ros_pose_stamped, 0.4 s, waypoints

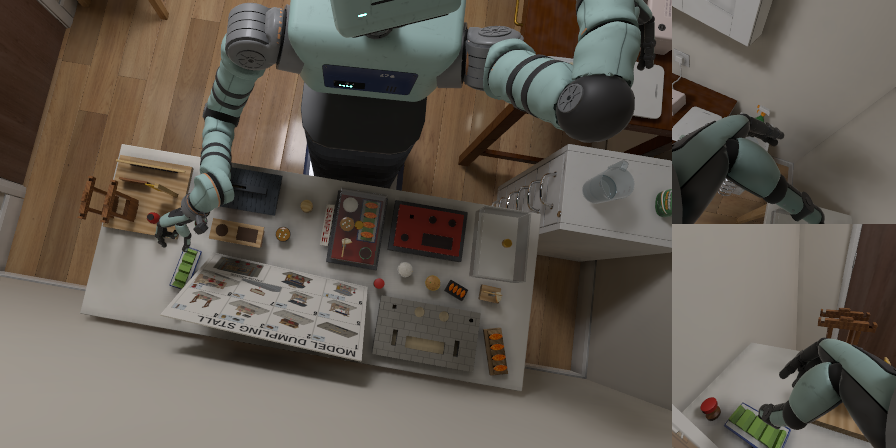R 475 -413 140, 71 -6 -70, -10 -100 -1, 24, tips 13 14 104, 13 64 105, 5 36 63. L 109 420 495, 92 10 -38, 25 -89 38, 81, tips 13 10 103, 18 -89 104, 3 -90 105. Base. Camera 528 -23 1184, -14 -1 -99, -11 99 0
right_pose: {position: {x: 0.4753, y: -0.4126, z: 0.1397}, orientation: {x: 0.921, y: -0.046, z: 0.387, w: 0.015}}
right_gripper: {position: 0.0236}
right_thumb: {thumb_x: 0.0126, thumb_y: 0.0142, thumb_z: 0.1041}
right_index: {index_x: 0.0126, index_y: 0.0644, index_z: 0.1051}
right_middle: {middle_x: 0.0050, middle_y: 0.0364, middle_z: 0.0625}
left_pose: {position: {x: 0.1089, y: 0.4203, z: 0.4951}, orientation: {x: 0.803, y: 0.217, z: 0.549, w: 0.087}}
left_gripper: {position: 0.0806}
left_thumb: {thumb_x: 0.0127, thumb_y: 0.0103, thumb_z: 0.1033}
left_index: {index_x: 0.0178, index_y: -0.0890, index_z: 0.1043}
left_middle: {middle_x: 0.0034, middle_y: -0.0895, middle_z: 0.1053}
base: {forward: 0.0000, left: 0.0000, turn_left: 0.000}

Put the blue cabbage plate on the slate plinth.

right_pose: {position: {x: 0.4835, y: -0.4130, z: 0.0971}, orientation: {x: 0.935, y: -0.103, z: 0.339, w: 0.036}}
right_gripper: {position: 0.0251}
right_thumb: {thumb_x: 0.0124, thumb_y: 0.0131, thumb_z: 0.1042}
right_index: {index_x: 0.0124, index_y: 0.0653, index_z: 0.1051}
right_middle: {middle_x: 0.0050, middle_y: 0.0363, middle_z: 0.0618}
left_pose: {position: {x: 0.1088, y: 0.4209, z: 0.4947}, orientation: {x: 0.803, y: 0.217, z: 0.549, w: 0.088}}
left_thumb: {thumb_x: 0.0127, thumb_y: 0.0102, thumb_z: 0.1033}
left_middle: {middle_x: 0.0034, middle_y: -0.0894, middle_z: 0.1053}
base: {forward: 0.0000, left: 0.0001, turn_left: 0.000}
